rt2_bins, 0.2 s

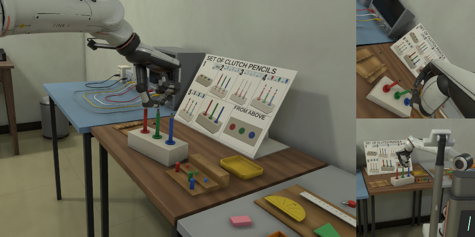R 491 320 148, 19 -14 -97, 90 41 12, 0, tips 23 53 155, 26 79 157, 9 63 94, -14 60 84, -31 58 76. Camera 249 -454 388, 34 89 -32, 94 -34 6

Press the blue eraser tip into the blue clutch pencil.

0 128 128 128 128 128 128 249 128 127 128 128 130 128 128 127 132 128 126 132 128 128 129
